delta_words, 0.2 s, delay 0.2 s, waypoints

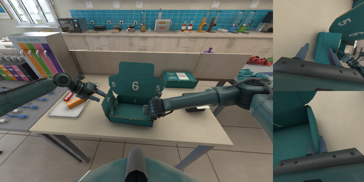R 96 478 355, 7 87 49, 99 0 -14, 9. L -207 389 400, 58 77 26, 81 -57 -11, 63. Base. Head 0 40. Camera 501, 0 64 77, 100 0 0

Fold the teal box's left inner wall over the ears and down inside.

R down 2 tipaway 1 close 9 L right 60 down 10 near 10 tipaway 4 ccw 3 tipright 1 open 1 B499500500 E500501
